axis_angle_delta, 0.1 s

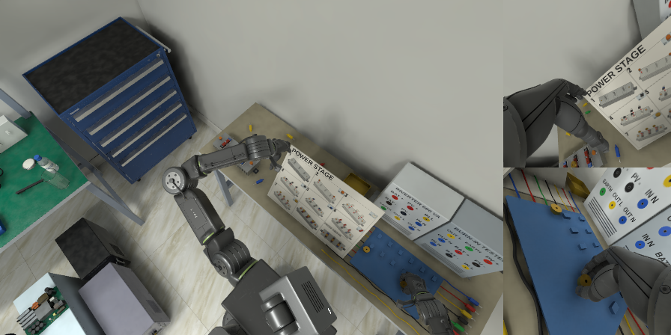R 466 -285 20, 0 0 -100, 86 50 0, 20, tips 13 23 105, 18 55 105, 4 56 105, -11 50 102, -23 55 92. L 448 330 313, 0 0 -100, -100 0 0, 81, tips 13 10 103, 18 -89 104, 3 -90 105, -11 -90 102, -24 -88 86. Base. Camera 42 13 1211, 30 36 -88, 68 -73 -7

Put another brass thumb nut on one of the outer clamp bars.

right position: 0.0 0.0 0.0; gripper: 0.2; thumb: 0.2 1.7 -0.5; index: 0.0 -0.6 -0.2; middle: 0.0 -0.6 -0.1; ring: 0.0 0.0 0.0; little: 0.0 -0.4 0.0
left position: 0.0 0.0 0.0; rotation: -1.00 -0.07 -0.04 0.1
